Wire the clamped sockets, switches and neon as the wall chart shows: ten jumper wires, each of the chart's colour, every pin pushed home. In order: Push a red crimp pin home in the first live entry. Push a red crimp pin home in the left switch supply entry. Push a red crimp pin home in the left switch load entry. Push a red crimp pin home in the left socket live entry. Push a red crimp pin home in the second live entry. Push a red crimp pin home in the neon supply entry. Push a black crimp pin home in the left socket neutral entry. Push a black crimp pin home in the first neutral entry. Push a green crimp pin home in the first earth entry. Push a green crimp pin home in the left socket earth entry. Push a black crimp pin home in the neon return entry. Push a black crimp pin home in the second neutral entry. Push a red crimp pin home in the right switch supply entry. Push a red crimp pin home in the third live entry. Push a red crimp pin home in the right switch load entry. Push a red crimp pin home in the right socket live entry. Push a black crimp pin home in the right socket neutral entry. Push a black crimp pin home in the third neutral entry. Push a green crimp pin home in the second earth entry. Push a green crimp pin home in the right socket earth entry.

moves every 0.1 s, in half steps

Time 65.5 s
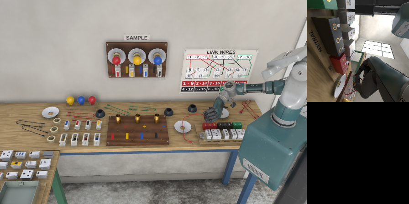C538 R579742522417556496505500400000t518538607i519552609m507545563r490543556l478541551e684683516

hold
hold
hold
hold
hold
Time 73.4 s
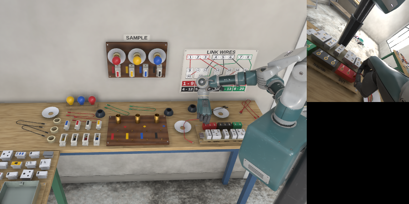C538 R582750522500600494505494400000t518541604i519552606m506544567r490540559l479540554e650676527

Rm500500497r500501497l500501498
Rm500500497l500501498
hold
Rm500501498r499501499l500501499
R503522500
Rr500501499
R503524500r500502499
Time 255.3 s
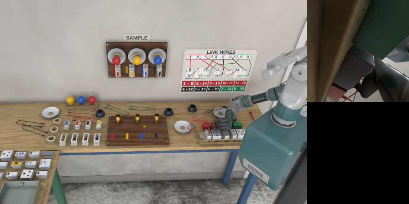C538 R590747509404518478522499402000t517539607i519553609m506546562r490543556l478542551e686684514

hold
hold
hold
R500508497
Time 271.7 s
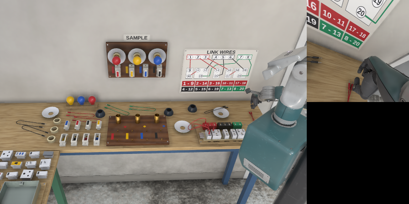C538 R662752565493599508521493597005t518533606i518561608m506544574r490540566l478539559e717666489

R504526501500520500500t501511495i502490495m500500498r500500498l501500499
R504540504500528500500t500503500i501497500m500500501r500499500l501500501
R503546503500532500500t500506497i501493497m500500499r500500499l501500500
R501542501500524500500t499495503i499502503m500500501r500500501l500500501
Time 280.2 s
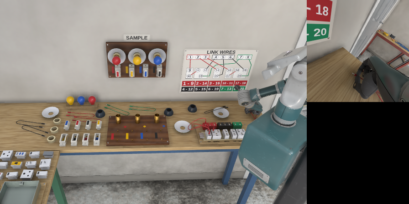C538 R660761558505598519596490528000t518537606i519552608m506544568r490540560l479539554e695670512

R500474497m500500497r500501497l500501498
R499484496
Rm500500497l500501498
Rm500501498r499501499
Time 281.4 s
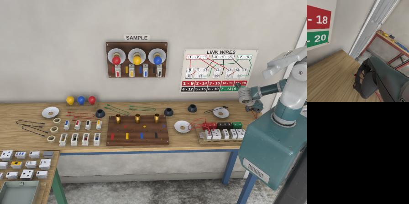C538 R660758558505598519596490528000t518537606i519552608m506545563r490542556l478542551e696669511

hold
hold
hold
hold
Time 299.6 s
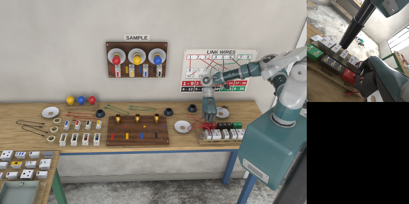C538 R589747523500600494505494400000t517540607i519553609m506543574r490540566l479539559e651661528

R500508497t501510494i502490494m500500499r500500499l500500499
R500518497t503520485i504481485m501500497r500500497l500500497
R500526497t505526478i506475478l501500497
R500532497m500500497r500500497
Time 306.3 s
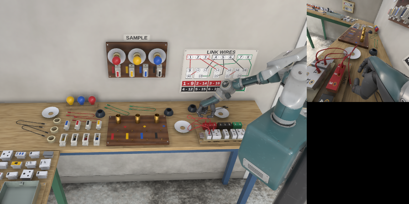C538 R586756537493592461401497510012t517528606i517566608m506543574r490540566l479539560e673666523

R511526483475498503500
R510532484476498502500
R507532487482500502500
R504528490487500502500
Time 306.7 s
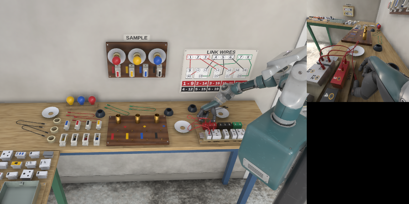C538 R588762534492584446400497509017t517524606i517569608m506543574r490540566l479539560e670674524

R504520493
R501514496
R501510496500500500500
hold
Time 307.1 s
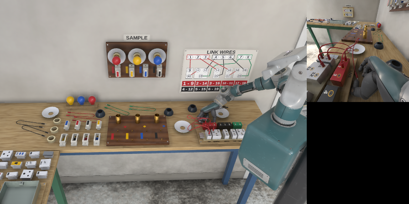C538 R588764533492582444401496509017t518525605i517569608m506543574r490540566l479539560e669676524

hold
R501502496t499502501i500497500
R501498496t499504501i500495500
Ri501495500
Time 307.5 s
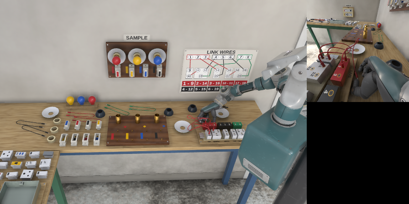C538 R589764533492582443400497509013t518527606i517566608m506543574r490540566l479539560e669676524

Rt500504500i501495499
Ri501495500
Ri500495500
Rt499502500i500495500
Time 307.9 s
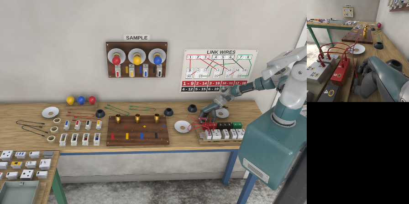C538 R589764533492582443400496509007t518530606i518561608m506543574r490540566l479539560e669676523

Rt499503500i500495500
Rt500504500i501495500
Rt500504500i501495500
Rt500504500i501494499
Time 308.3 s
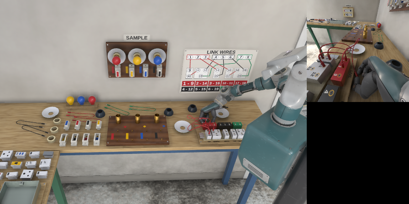C538 R589764533492582443400496509000t518534606i519555609m506543574r490540566l479539560e669676523

Rt500503498i500496497
Rm500500499r500500499l500500499
Rt500504498i501496498m500500498r500500498l500501498
R497496503
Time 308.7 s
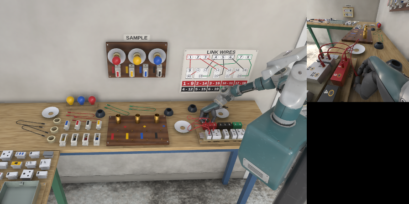C538 R589764533492582443400496509000t518535605i519553607m506543572r490540565l479539558e669676523

R497496511500502500500m500500498r500501498
R495494525504508499500i500496499l500500499
R493494535507516499500t501504499m500501498r500501498
R490494541511522500500t501505498i501496498l500500498
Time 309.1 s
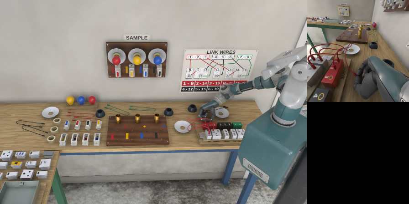C538 R587764540488584447401497517000t517536606i519552608m506544570r490541563l479540557e668675524

R490496541514528497500t501506497i501495497m500500498r500500498
R489496540516530496500t501507497i501494497m500500498r500500498l500500498
R489498537516530496500t501508497
R490500530513526496500t501508496i501493496m500500498r500501498l500501499
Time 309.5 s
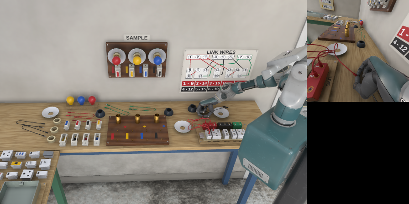C538 R585764548481589458406497535000t517536606i519552608m506544568r490541561l478540555e670673523

R492500520508520497500t502509496i502492495l500501499
R494498509504510499500
Rt502510495i502490494m500500499r499500499l500500499
hold
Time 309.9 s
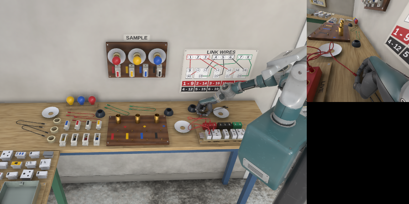C538 R584764551479590463410497543000t518537606i519552608m506544567r490542559l478541554e670672524

Rt502512494i502489493m500501498r500500498l500500499
hold
Rt502513493i502488492m500501498r500501498l501501498
Rt501510495i501491494m500500499r500501499l500501499
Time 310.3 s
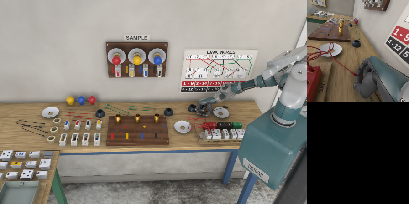C538 R584764551479590463410497543000t518537606i519552609m506545564r490542557l478541552e670672524

Rt500503498i500497498m500499500r500500501l500500501
Rt500499500i499500500m500500501
Rt500498500i499501500m500500501
Rt501498500i500502500
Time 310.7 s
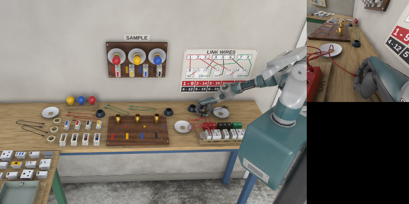C538 R584764551479590463410497543000t517535606i519553609m506545565r490542558l478541553e670672524

Rt500497500i500503500
Rt500494501i499509499m500499503r500500502l500500501
Rt500495500i499509499m500499505r500499505l500500502
Rt500498500m500500506l501498503
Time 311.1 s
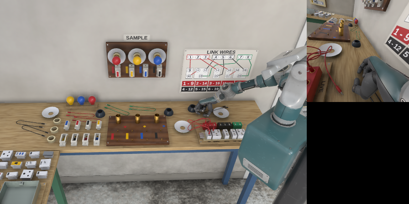C538 R584764551479590463410497543008t517530607i518562608m506543569r490541562l478541555e670672524

Rm500500505r500499504l501498503
Rt500501500m500500504r500499503l501499503
Rr500500502
Rl500500502
Rr500500501
hold
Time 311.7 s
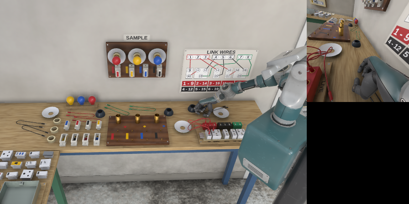C538 R584764551479590463410497543007t517531607i518563608m506543574r490540566l478539559e670672524

R501494496
R503486494
R504476493
R506470491
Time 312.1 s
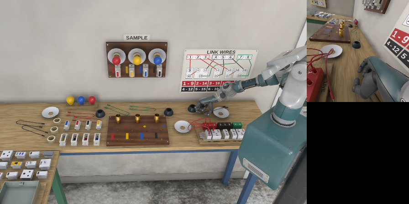C538 R584761551479591463410496543007t517531607i518563608m506543574r490540566l478539559e672670523

R504468493
R503472491
R504480493
R503486494
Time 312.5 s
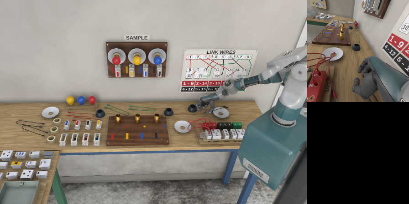C538 R585756550479591463410497543007t517531607i518563608m506543574r490540566l478539559e674666523

hold
hold
hold
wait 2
R504498487499494501500t500494500i499506500
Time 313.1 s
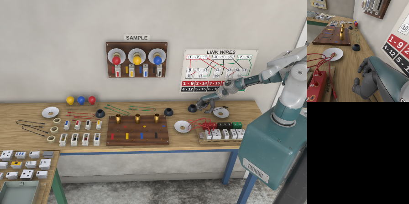C538 R585755550479591463410497543007t517531607i518563608m506543574r490540566l478539559e675665523

R510498479496488501500t500493501i499507500
R515500470492482503500
R518500465492478503500t499497500i499502500
R521504462492476503500
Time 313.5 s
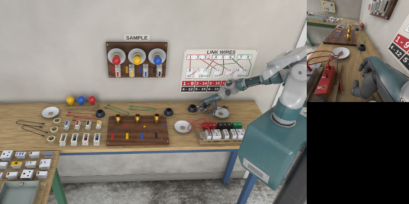C538 R589756544483588456405497532018t517524607i517570608m506544574r490540566l478539559e676667522

R520504463492476503500
R518512465493476501500
R517518466496478501500
R514528472494484500500
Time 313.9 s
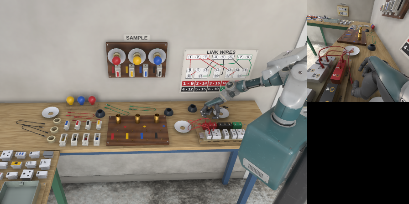C538 R593758537489586450401496515018t517524607i517570608m506544574r490540566l478539559e676670522

R510532479492488500500
R504530484492492500500
R501522490494496500500
R501514493496500501500
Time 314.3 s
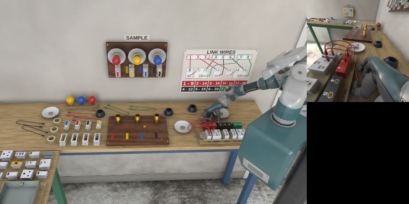C538 R594764534492583444400497509018t517524607i517570608m506544574r490540566l478539559e673674522

R501510496
hold
hold
hold
R500502494t499504501i500495500
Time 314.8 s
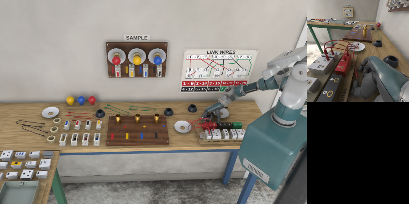C538 R594764534492582444401496509018t518524606i517570608m506544574r490540566l479539559e673675522

R500498494
R500498494i501495500
R500498494t500503500i501495500
Ri501495500
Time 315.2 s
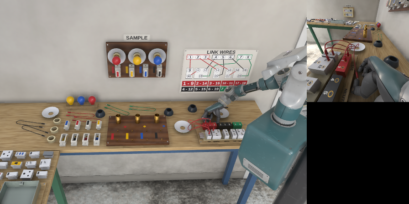C538 R594764534492582444401496509011t518528606i518564608m506544574r490540566l479539559e673675522

Rt500502500i500495500
Rt500503500i500495500
Rt500504500i501495500
Rt500504500i501495500
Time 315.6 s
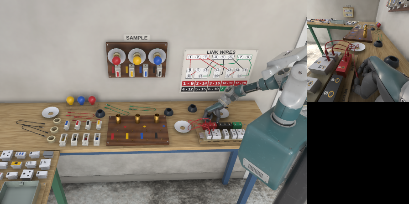C538 R594764533492582443401496509004t518531607i518558608m506543574r490540566l479539559e673675522

Rt500501500i500497500
Rt501508496i502492495m500500499r500500499l500500499
Rt502517490i504484488m500500497r500500497l501500497
Rt503522486i505480484
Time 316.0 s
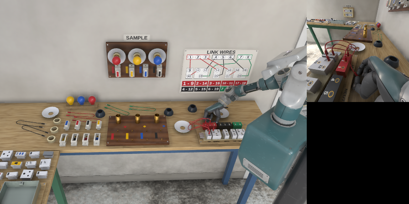C538 R594764533491582443401496510000t518535605i520553607m506544573r490540566l478539559e673675522

Rt502518489i503484488m500500497r500500497l501501497
R497498503t502516492i504485490m500500497r500500497l501501498
R496496513501504499500t501510495i502488493m500500497r500500497l500500498
R490494524507516499500t501509496i502490494m500500497r500500497l500500498
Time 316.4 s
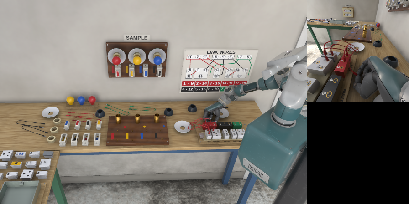C538 R594764535491582444401497511000t518538605i519552607m506544569r490540561l479540555e673675522

R488494533514528497500m500500497r500500497l500500498
R483496534521540496500t501511495i502488493m500500497l500501498
R480498534523546494500m500500497r500501497l500501498
R483498526520542494500t502513493i503487491
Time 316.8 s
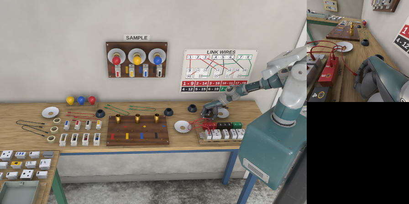C538 R590764543481589458407497536000t517538605i519552608m506544565r491540558l479541552e677671521

R487498518514532494500i503486491m500501498l500501499
R493498507508518497500t502512494i503487492r499501499l500501499
Rm500501499
Rt502513493r499502499
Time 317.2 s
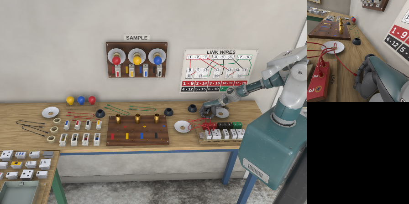C538 R589764546478592468413496549000t517537606i519552608m506545563r490542556l478542551e677668522

hold
hold
hold
hold
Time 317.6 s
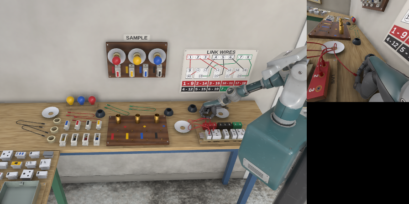C538 R589764546478592468413496549000t517537606i519552608m506545563r490543556l478542551e677668522

hold
hold
R499498499
hold
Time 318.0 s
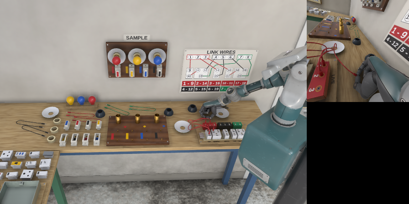C538 R589764546478592468413496549000t517537606i519552608m506545563r490543556l478542551e677668522

hold
hold
hold
hold
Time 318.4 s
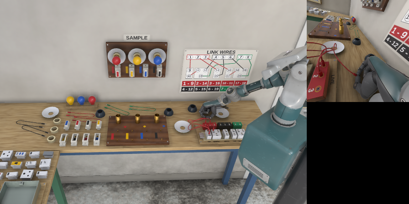C538 R588764546478592468413496549000t517537606i519552608m506545563r490543556l478542551e677668522

Rt502511495i502490493
Rt501504498i501496498
Rt500499500i500501500
Rt500499500
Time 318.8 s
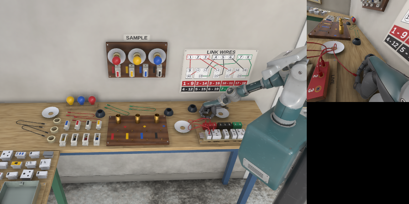C538 R588764546478592468413496549000t517537606i519552609m506545563r490543556l478542551e677668522

Rt500498500i499502500
Rt500497500i499502500
Rt500495500i499506500m500500501r500499501l500500501
Rt500494501i499509499m500499505r500498504l500498504
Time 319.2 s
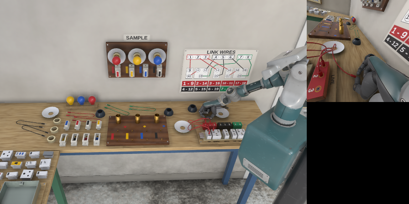C538 R588764546478592468413496549002t517533606i519556608m506545563r490543556l478542551e677668522

Rt501497500m500500506l500499503
Rt501500500m500500506r500499506l501498505
Rm500500506r500499505l501500503
Rm500500502r500500504l500500503
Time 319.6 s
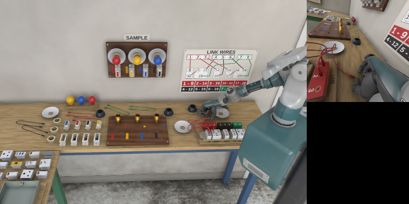C538 R588764546478592468413496549008t518531606i518563608m506544570r490540563l478540556e677668522

Rm500500502r500500502l500500502
Rm500500502r500500502
Rm500499503
Rl501500501
Rr500500501
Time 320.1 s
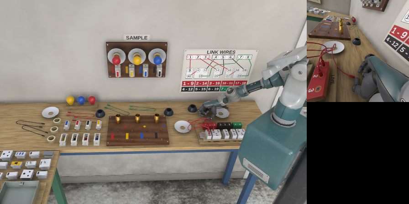C538 R588764546478592468413496549007t518531606i518563608m507543574r490540566l479540559e677668522

hold
Rl500499501
hold
hold
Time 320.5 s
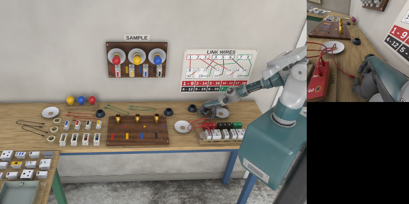C538 R588764546478592468413496549007t518531606i518563608m507543574r490540566l478539560e677668522

R503500494
R506500494
R508498494
R508496494
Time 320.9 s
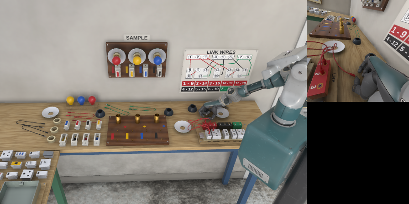C538 R590764546478592468413496549007t518531606i518563608m507543574r490540566l478539560e678668521

hold
hold
hold
hold
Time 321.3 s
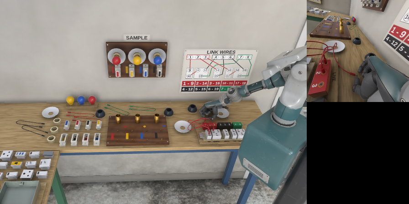C538 R590764546478592468413496549007t518531606i518563608m507543574r490540566l478539560e678668521

hold
R499476496501494499500
R499452496503488497500
R496442493506474497500
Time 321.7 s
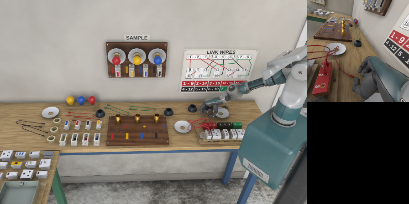C538 R590758545481593468410496544007t518531606i518563608m507543574r490540566l478539560e679665521

R494448492508460497500
R493460493511450497500
R493472493514446497500
R494480492514444500500
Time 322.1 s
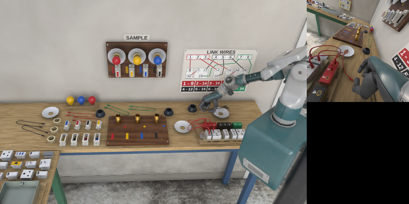C538 R589751545492595471401496513007t518531606i518563608m507543574r490540566l478539560e676662522

R493484490514442500500
R493488490514442503500
R493490490513442504500
R496494490513444504500
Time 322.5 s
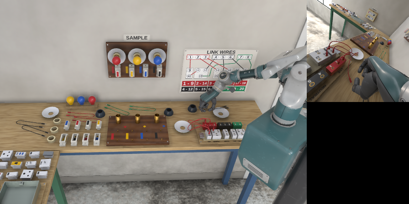C538 R588749544501598479405494471007t518531606i518563608m507543574r490540566l478539560e670663524

R496494490513444507500e472520506
R494496489511442508500
R496496490511442508500
R496496490510444510500
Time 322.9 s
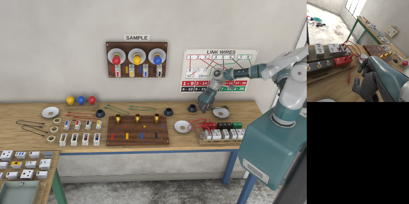C538 R587748542501599489429493430007t518531606i518563608m507543574r490540566l478539560e663666526

R497498489507444510500
R496498490507444510500
R496498490507444513500
R499498490504444513500
